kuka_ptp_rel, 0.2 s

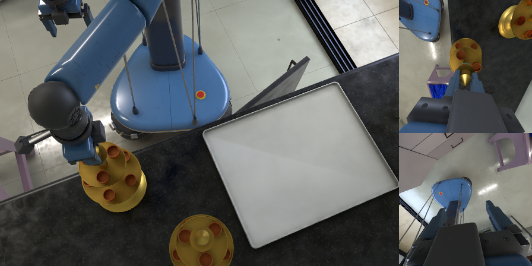R joints 2 -30 140 0 -109 -2, 239 -220 195, 0 0 -100, 0 -100 0, 94. L joints -32 62 33 0 -95 128, 638 -128 307, 0 0 -100, 99 12 0, 28. Torso joints 835. Base. Camera 910 74 1062, -37 3 -93, 8 100 0

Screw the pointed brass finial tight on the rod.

R: PTP_REL {A1 0.16, A2 -0.16, A3 0.10, A4 0.02, A5 0.10, A6 -0.15}
L: PTP_REL {A1 -0.11, A2 -0.30, A3 0.69, A4 -0.07, A5 -0.35, A6 0.03}
L: GRIP(57.5)
